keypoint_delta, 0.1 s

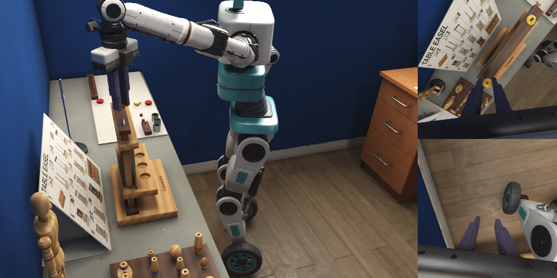R 190 1261 1943, 0 100 0, -4 0 -100, 36. L -225 517 980, 1 100 1, 48 -1 88, 23. Base. Camera 1728, 1 54 84, 100 -3 0

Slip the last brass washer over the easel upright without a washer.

R500500500 L498499497490501478511500517 B500500500
